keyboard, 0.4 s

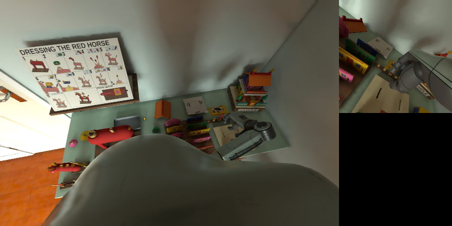R 385 767 349, -2 100 7, -19 -7 98, 23, tips 20 34 148, 31 77 150, 8 76 150, -14 49 80. Base. Head -19 60. Camera 910, 0 87 49, 100 0 0

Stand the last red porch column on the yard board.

> d5 f7 w82 x3 thumb 0 2 0 index -1 -2 0 middle 0 -2 0 ring 1 0 0
